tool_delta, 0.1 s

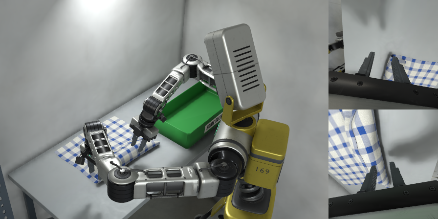R -55 1163 1282, -27 96 -5, 74 17 -65, 30. L -198 1138 1096, -1 100 0, -75 0 67, 41. Base. Camera 1262, 3 60 80, 100 -5 0

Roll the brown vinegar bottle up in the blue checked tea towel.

R473540518506492499500 L534461494501500500503 B500500500
